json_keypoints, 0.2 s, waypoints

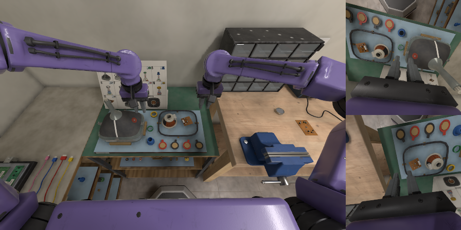R 494 -151 962, -1 0 -100, -1 100 0, 22. L 461 135 981, -1 1 -100, -2 100 1, 22. Base. Camera 123 -1 1402, 58 -1 -81, -1 -100 0
{"right": {"points": [495.1, -150.6, 1082.5, 494.3, -172.3, 962.6, 493.7, -130.0, 962.4]}, "left": {"points": [461.6, 134.1, 1100.9, 460.6, 156.5, 981.1, 461.4, 114.2, 980.7]}, "base": [0.0, 0.0, 0.000]}

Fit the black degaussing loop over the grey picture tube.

{"right": {"points": [529.4, -151.8, 1009.8, 530.0, -172.9, 889.8, 529.0, -130.7, 889.8]}, "left": {"points": [483.0, 97.9, 1019.5, 482.7, 119.1, 899.5, 484.1, 77.4, 899.4]}, "base": [-0.2, 0.0, 0.000]}
